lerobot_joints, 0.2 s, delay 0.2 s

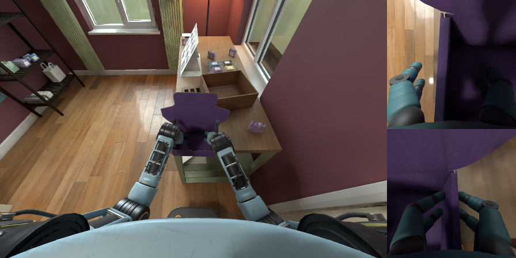R joints -1 -2 -22 100 -19 -63 117, 516 -112 858, 65 -3 -76, -5 -100 0, 17, tips 19 -17 129, 19 16 129, -19 16 129, -19 -25 130. L joints 7 -8 -18 93 -11 -81 110, 498 93 840, 37 -2 -93, 3 -100 3, 108, tips 19 62 131, 19 -62 131, -19 -62 131, -19 63 131. Torso joints 787. Base. Head 0 54. Camera 122 1 1477, 58 0 -81, 0 -100 0
{"right_j1.pos": -1.4, "right_j2.pos": -1.8, "right_j3.pos": -21.6, "right_j4.pos": 100.4, "right_j5.pos": -19.3, "right_j6.pos": -62.8, "right_j7.pos": 117.0, "right_grip.pos": 15, "right_thumb_x.pos": 19.1, "right_thumb_y.pos": -17.1, "right_thumb_z.pos": 129.5, "right_index_x.pos": 18.6, "right_index_y.pos": 15.8, "right_index_z.pos": 129.0, "right_middle_x.pos": -18.6, "right_middle_y.pos": 15.9, "right_middle_z.pos": 129.2, "right_ring_x.pos": -18.6, "right_ring_y.pos": -24.6, "right_ring_z.pos": 130.1, "left_j1.pos": 6.8, "left_j2.pos": -7.6, "left_j3.pos": -17.9, "left_j4.pos": 92.9, "left_j5.pos": -10.8, "left_j6.pos": -80.7, "left_j7.pos": 109.8, "left_grip.pos": 96, "left_thumb_x.pos": 18.5, "left_thumb_y.pos": 62.1, "left_thumb_z.pos": 130.9, "left_index_x.pos": 18.6, "left_index_y.pos": -61.7, "left_index_z.pos": 131.2, "left_middle_x.pos": -18.6, "left_middle_y.pos": -62.0, "left_middle_z.pos": 131.3, "left_ring_x.pos": -18.6, "left_ring_y.pos": 62.7, "left_ring_z.pos": 131.1, "t1.pos": 786.9, "forward.pos": 0.0, "left.pos": 0.0, "turn_left.pos": 0.0, "pan.pos": 0.1, "tilt.pos": 54.5}

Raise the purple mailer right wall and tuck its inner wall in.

{"right_j1.pos": -1.5, "right_j2.pos": -1.3, "right_j3.pos": -21.0, "right_j4.pos": 99.8, "right_j5.pos": -18.6, "right_j6.pos": -62.1, "right_j7.pos": 116.6, "right_grip.pos": 0, "right_thumb_x.pos": 18.9, "right_thumb_y.pos": -7.7, "right_thumb_z.pos": 127.0, "right_index_x.pos": 18.6, "right_index_y.pos": 4.7, "right_index_z.pos": 125.2, "right_middle_x.pos": -18.6, "right_middle_y.pos": 3.8, "right_middle_z.pos": 125.5, "right_ring_x.pos": -18.6, "right_ring_y.pos": -12.3, "right_ring_z.pos": 127.2, "left_j1.pos": 7.3, "left_j2.pos": -7.8, "left_j3.pos": -18.9, "left_j4.pos": 91.1, "left_j5.pos": -12.9, "left_j6.pos": -80.0, "left_j7.pos": 111.0, "left_grip.pos": 97, "left_thumb_x.pos": 18.5, "left_thumb_y.pos": 62.3, "left_thumb_z.pos": 130.8, "left_index_x.pos": 18.6, "left_index_y.pos": -62.1, "left_index_z.pos": 131.1, "left_middle_x.pos": -18.6, "left_middle_y.pos": -62.3, "left_middle_z.pos": 131.2, "left_ring_x.pos": -18.6, "left_ring_y.pos": 51.5, "left_ring_z.pos": 134.6, "t1.pos": 786.0, "forward.pos": 0.0, "left.pos": -0.1, "turn_left.pos": 0.0, "pan.pos": 0.0, "tilt.pos": 54.5}
